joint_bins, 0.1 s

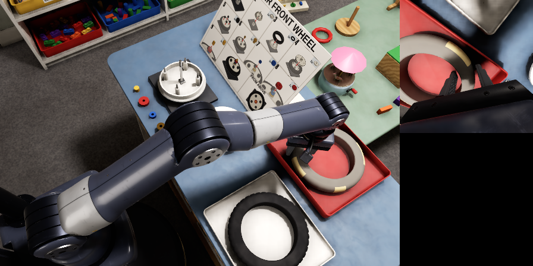R joints 9 65 39 0 77 -60, 688 -95 36, -1 1 -100, -78 62 1, 46. Torso joints 412. Base. Camera 249 -266 843, 24 41 -88, 86 -51 0

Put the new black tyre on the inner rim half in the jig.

128 127 127 128 129 128 107 128 128 128 128
